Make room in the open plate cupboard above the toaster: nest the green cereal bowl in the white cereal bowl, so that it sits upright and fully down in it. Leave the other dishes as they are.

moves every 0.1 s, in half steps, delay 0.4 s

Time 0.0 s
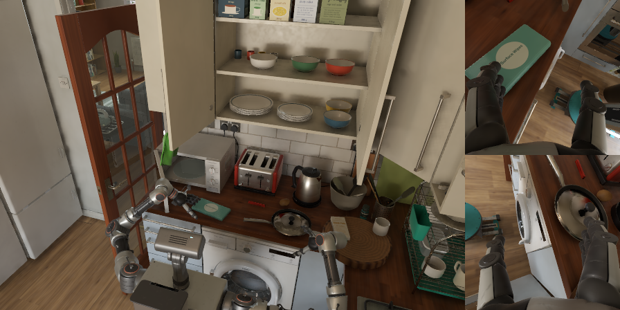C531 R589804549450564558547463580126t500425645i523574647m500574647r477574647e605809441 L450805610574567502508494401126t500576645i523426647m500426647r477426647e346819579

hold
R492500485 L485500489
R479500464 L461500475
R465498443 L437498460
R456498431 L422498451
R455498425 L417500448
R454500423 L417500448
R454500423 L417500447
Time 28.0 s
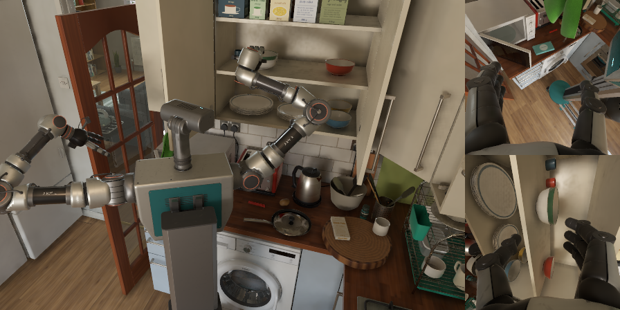C531 R527600630520531593507405530073t500454645i523545647m500545647r477545647e584627548 L354682568564567538555494417126t500576645i523426647m500426647r477426647e301675469

hold
hold
hold
hold
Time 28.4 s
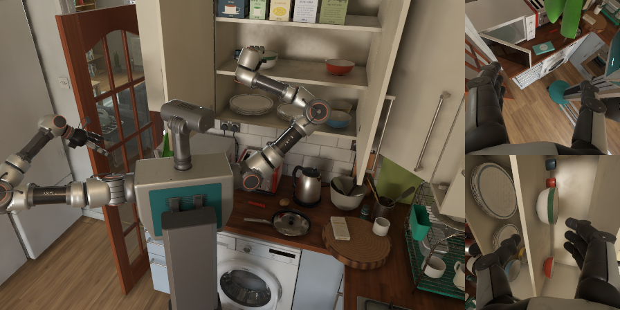C531 R527600630520531593507405530074t500453645i523545647m500545647r477545647e583627548 L354682568564567538555494417126t500576645i523426647m500426647r477426647e301675469

hold
hold
hold
hold
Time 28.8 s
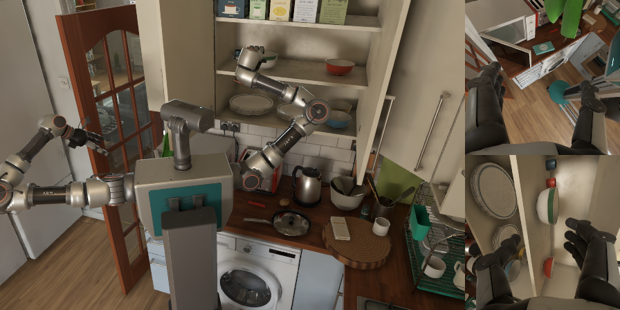C531 R527600630520531593507405530074t500453645i523545647m500545647r477545647e583627548 L354682569564567538555494417126t500576645i523426647m500426647r477426647e301675469

hold
hold
hold
hold
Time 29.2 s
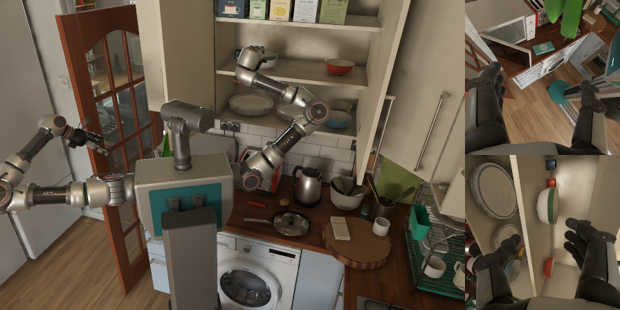C531 R527600630520531593507405530074t500453645i523545647m500545647r477545647e583627548 L354682568564567538555494417126t500576645i523426647m500426647r477426647e301675469

hold
hold
hold
hold
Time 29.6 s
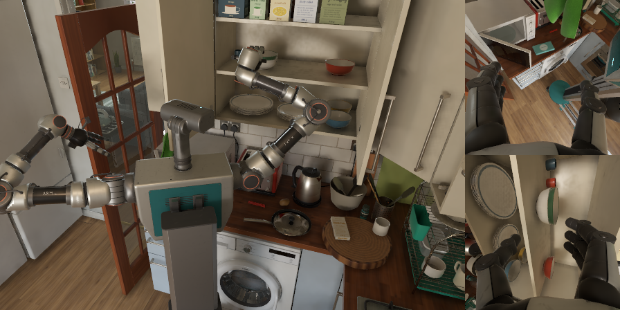C531 R527600630520531593507405530074t500453645i523545647m500545647r477545647e583627548 L354682568564567538555494417126t500576645i523426647m500426647r477426647e301675469

done
